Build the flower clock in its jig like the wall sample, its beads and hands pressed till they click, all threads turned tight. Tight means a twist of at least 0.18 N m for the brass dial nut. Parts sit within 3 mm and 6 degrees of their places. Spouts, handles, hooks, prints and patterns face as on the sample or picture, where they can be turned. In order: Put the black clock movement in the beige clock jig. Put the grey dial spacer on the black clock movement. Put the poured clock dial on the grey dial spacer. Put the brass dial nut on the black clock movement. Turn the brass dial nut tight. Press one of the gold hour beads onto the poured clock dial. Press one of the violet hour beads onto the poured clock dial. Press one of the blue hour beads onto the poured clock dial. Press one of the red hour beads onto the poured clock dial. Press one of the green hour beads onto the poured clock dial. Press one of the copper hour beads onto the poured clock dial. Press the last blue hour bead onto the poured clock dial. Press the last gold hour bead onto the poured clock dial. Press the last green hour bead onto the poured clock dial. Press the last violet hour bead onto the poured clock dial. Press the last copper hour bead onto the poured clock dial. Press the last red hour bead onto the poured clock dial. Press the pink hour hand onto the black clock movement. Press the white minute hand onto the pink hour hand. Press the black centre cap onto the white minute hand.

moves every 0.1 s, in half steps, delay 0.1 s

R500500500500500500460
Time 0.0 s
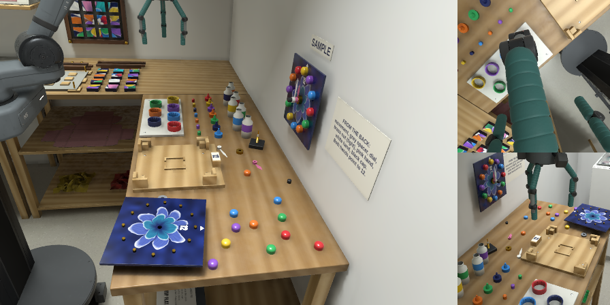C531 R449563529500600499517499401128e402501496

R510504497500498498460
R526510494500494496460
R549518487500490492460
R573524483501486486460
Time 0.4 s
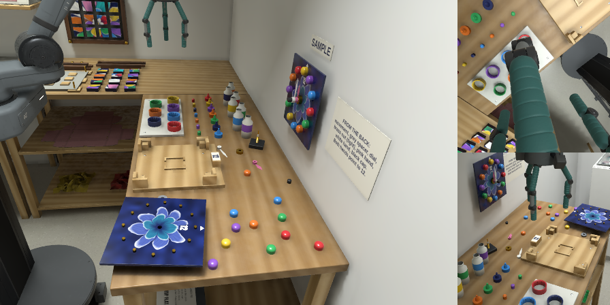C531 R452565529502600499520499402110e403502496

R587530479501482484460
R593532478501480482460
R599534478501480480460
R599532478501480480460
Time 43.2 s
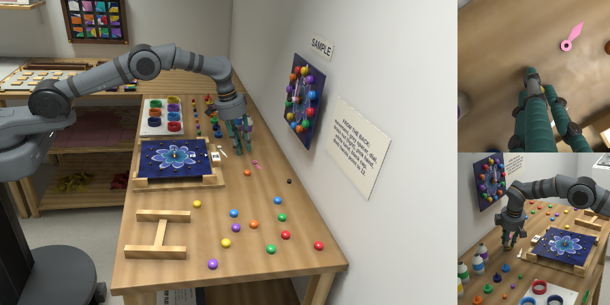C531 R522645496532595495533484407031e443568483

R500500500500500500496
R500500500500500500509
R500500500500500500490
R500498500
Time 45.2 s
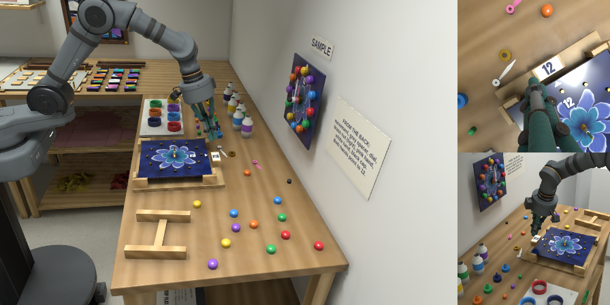C531 R495626481532594495534483408003e416536476

R552518527500474504536
R568530534500468506500
R570532534500466506500
R558540528500466504500
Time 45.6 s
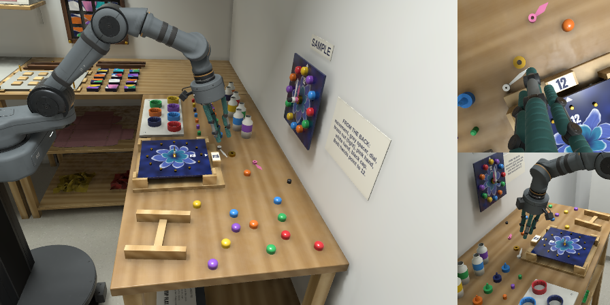C531 R504628486529596500551485415035e427543475

R543546521502470504500
R525538514502482502500
R512526505502492500500
R504514504
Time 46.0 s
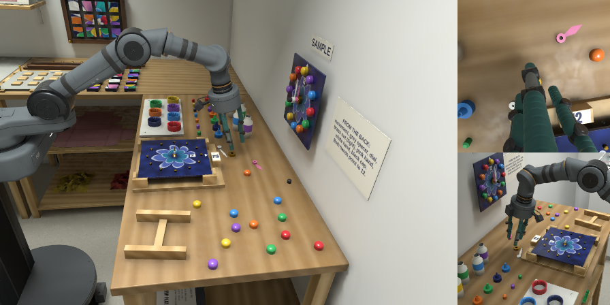C531 R514636491524597506567488427045e439556475

hold
R502502500500500498500
hold
hold
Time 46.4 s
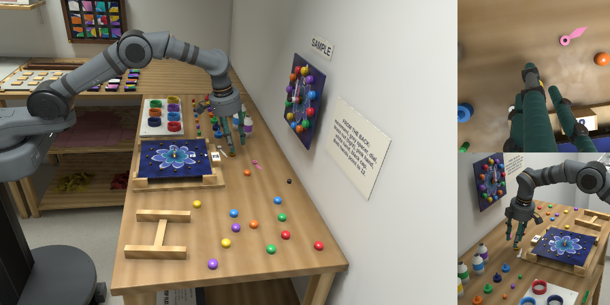C531 R514638491525597507568488428045e439557475

hold
R502516500
R504532500
R502536500
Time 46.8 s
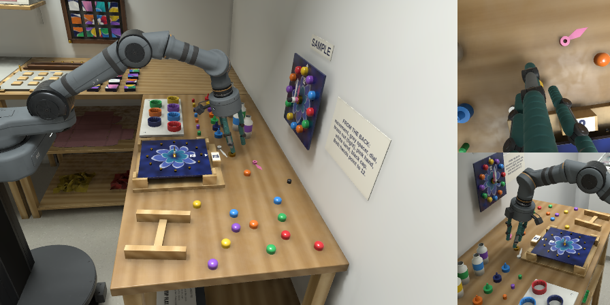C531 R515639491525597507568487428045e439557475

R502526500
R500516500
hold
hold
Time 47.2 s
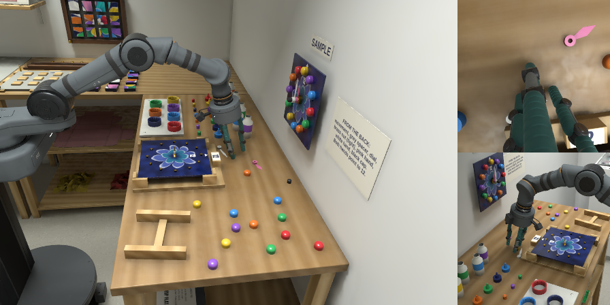C531 R515645491525597507568487428045e441559475

hold
R500502500500500500484
hold
hold
hold
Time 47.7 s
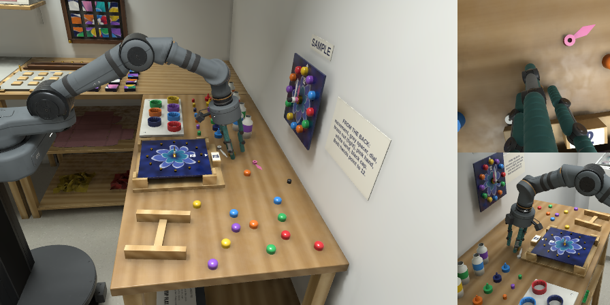C531 R515645491525597506568487428039e441559475

hold
hold
R502500500500500500496
hold
hold
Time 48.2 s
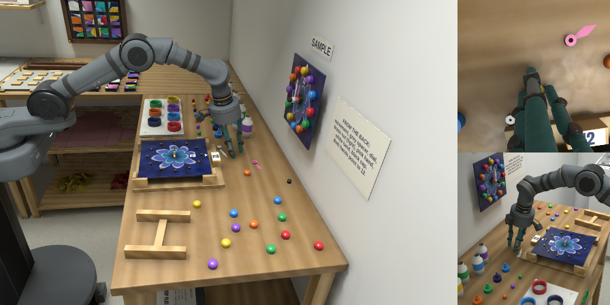C531 R515646491525597506568487428032e441559475

hold
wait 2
R500484500500500500490
R498466498
R488444495
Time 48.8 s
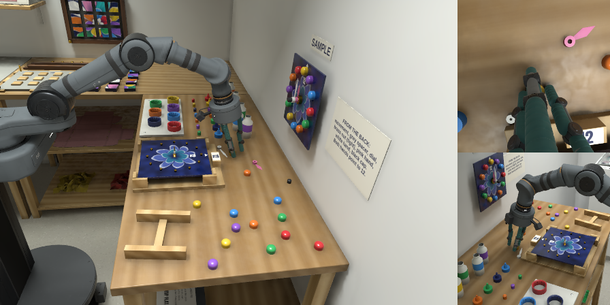C531 R515643491525597506568487428032e441559475

R475434490
R452438477
R432454466
R419468461
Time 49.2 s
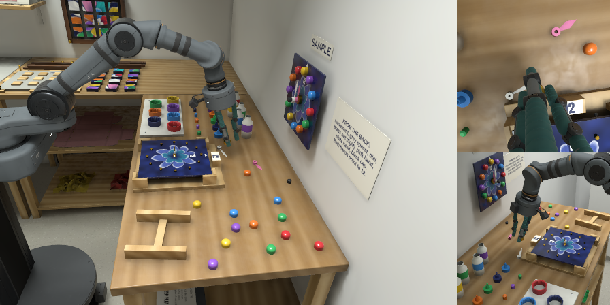C531 R508631488526596507568487428032e434549473

R415476457
R413478457
R413480457
R413480457
